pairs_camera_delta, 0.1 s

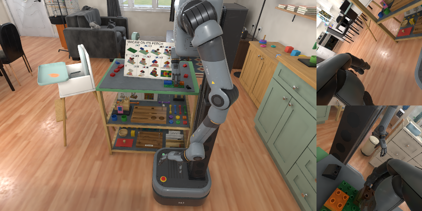R 144 -185 1392, -1 80 60, -1 60 -80, 25, tips 17 24 123, 25 66 124, 6 66 124, -14 43 56. L 76 355 1056, -22 86 46, 83 41 -38, 96, tips 17 13 122, 29 -106 123, 6 -107 125, -18 -107 121. Base. Camera 1520, 2 -81 -59

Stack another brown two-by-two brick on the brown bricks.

R: position x=-1 y=+5 z=+3 rotation rx=-0.2 ry=+0.1 rz=+0.1 grip=-15 thumb thumb_x=+4 thumb_y=+31 thumb_z=-11 index index_x=-1 index_y=-14 index_z=-4 middle middle_x=+0 middle_y=-14 middle_z=-6 ring ring_x=+0 ring_y=+0 ring_z=+0 | L: position x=+0 y=+0 z=+0 index index_x=+0 index_y=+0 index_z=+0 middle middle_x=+0 middle_y=+0 middle_z=+0 | base forward=+0 left=+0 turn_left=+0.0
